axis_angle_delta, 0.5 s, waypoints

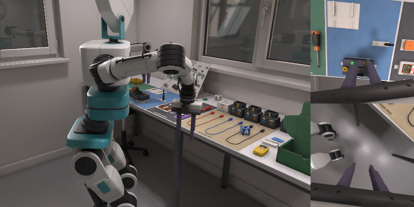R 394 -180 96, 0 0 -100, 91 -41 0, 48. L 248 665 139, 1 0 -100, 76 -66 0, 30. Base. Camera 175 -1227 614, 7 94 -32, 100 -7 2

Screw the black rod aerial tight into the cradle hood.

right position: 0.0 0.0 0.0; rotation: -0.66 0.75 0.00 0.4
left position: 12.2 -5.4 1.0; rotation: 0.00 0.01 1.00 23.0
base: 0.0 0.0 0.0
